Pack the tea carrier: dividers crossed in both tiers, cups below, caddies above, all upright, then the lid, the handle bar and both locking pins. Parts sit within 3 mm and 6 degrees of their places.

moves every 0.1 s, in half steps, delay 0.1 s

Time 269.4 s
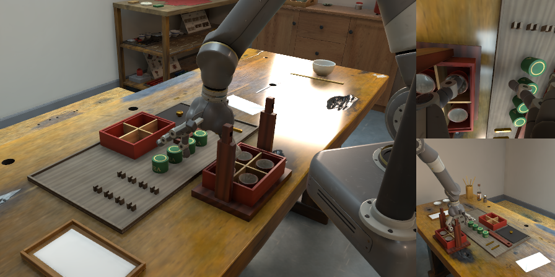C528 R504625456492600505416491554099t500438676i530625657m500560678r470622659e572481437

R500456500
R500466500
R500480500
hold
hold
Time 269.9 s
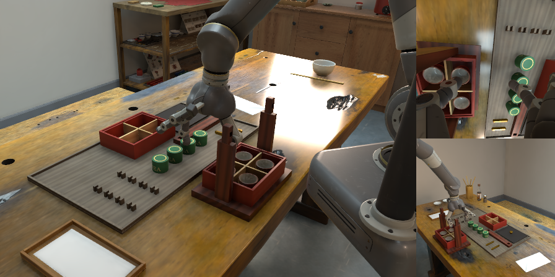C528 R504617456492600505416491554099t500438676i530625657m500560678r470622659e576478433

hold
hold
R491496509
R480492521t500496500m500504500
R457496545498500498500t500487500m500512500
R433500567498500496500t500480500m500520500
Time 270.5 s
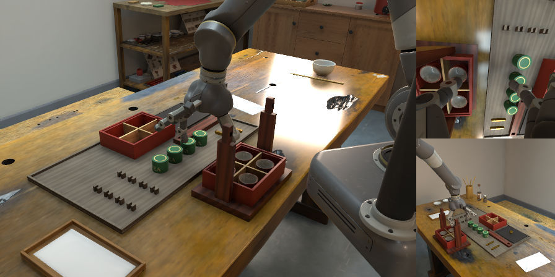C528 R501616460493600505416491554102t500436676i530625657m500562678r470622659e573481437

R420504582498502496500m500519500e449552568
R415504586498502496500t500488500
R415504588498500498500t500491500
R413504586498500498500
R418504582t500497500
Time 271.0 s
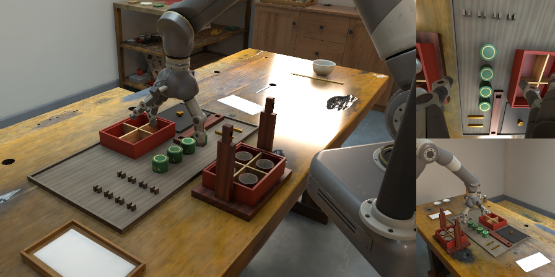C528 R478617483497600502416497555144t500415676i530625657m500583678r470622659e557498454

R422502580500500498500
R428502573
R433502567500502500500
R444504558500502500500
R461514539t500501500
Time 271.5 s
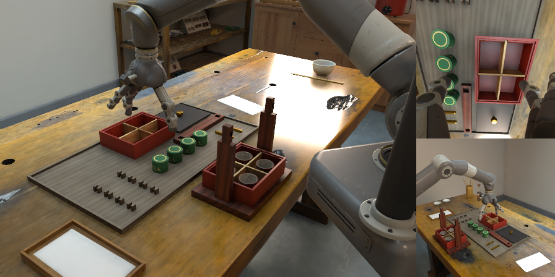C528 R460618502500600500417500555146t500414676i530625657m500583678r470622659e543516461

R478520520
R491510509
hold
hold
hold
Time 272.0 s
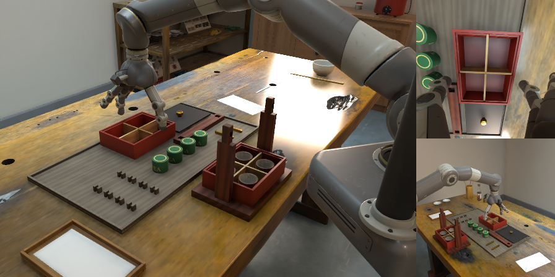C528 R454621507500600500417500555145t500415676i530625657m500583678r470622659e538526462

hold
Rt500498500i500494505m500502500r500497502
Rt500496500i500482513m500504500r500489509
Rt500494500i500473518m500506500r500479514
Rt500494500i500472516m500505500r500475514
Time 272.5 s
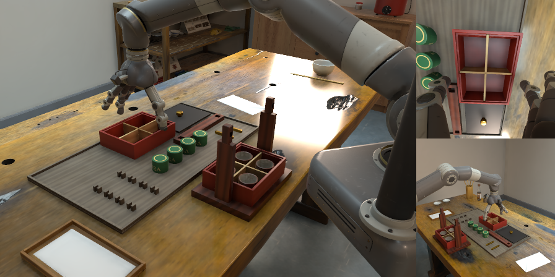C528 R454621507500600500417500555152t500411676i530610668m500588678r470611668e538526462

Rr500480510
Rt500499500r500488505
hold
hold
R500510500t500505500i500494501m500495500r500494500
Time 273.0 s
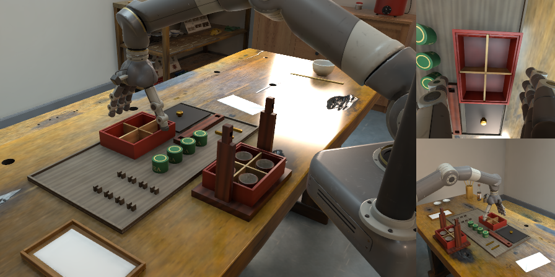C528 R454621507500600500417500555152t500408676i530591678m500591678r470591678e538526462

R500520500
R500528500i500495500m500495500
R500530500t500502500i500499500m500499500r500500499
R500526500t500507502i500497501m500496501r500496501
R500520500t500501500i500499500m500499500r500498500
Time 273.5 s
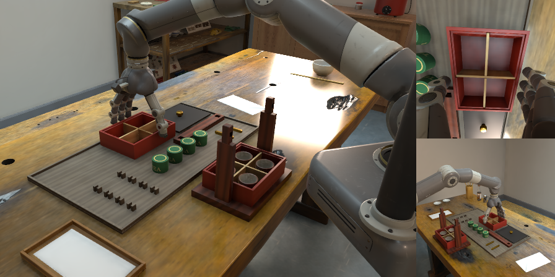C528 R454627507500600500417500555148t500413677i530585678m500585678r470585678e537528463

R502514500t500508502i500495501m500495501r500494501
R502510500t500498498i500500499m500500499r500500499
R500506500t500507502i500497501m500496501r500496501
R500504500t500496498i500502499m500502499r500503500
R500502500
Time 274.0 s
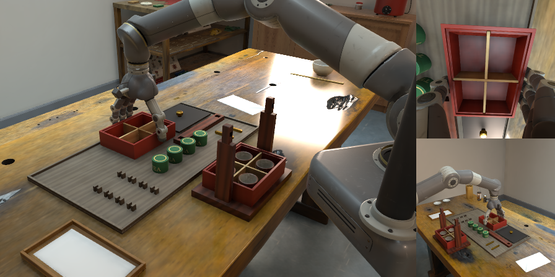C528 R454631507500600500417500555140t500418677i530582679m500581679r470581679e537530464

hold
Rt500503499i500497499m500497499r500497499
R500500500t500506500i500496500m500495500
Ri500495500m500495500r500496500
Rt500501500i500495500m500499500r500495500
Rt500498500i500499500r500494500
Rt500504502i500498501m500496501r500497501
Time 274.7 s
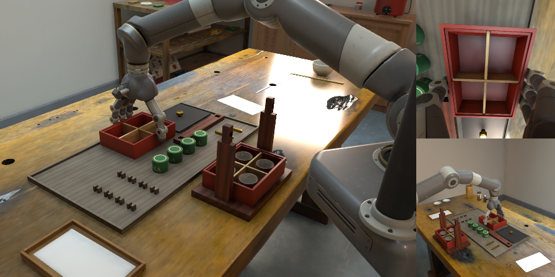C528 R454631507500600500417500556139t500417676i530578678m500579678r470578678e537530464

Rt500520504i500491502m500489502r500493502
Rt500535504i500483503m500482503r500486503
Rt500539503i500481503m500480503r500482503
Ri500479503m500479503r500480503
Rm500478503
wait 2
R500482500
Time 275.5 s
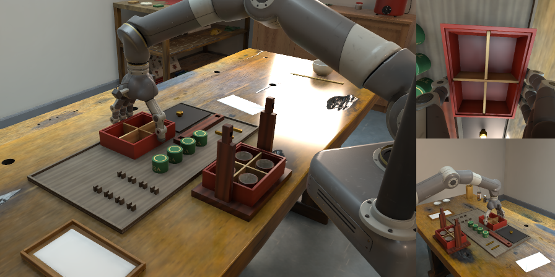C528 R454631507500600500417500555133t500421677i530578678m500578678r470578678e537530464

R504464496
R525452482
R549450467
R563458461
R570468455e559424488
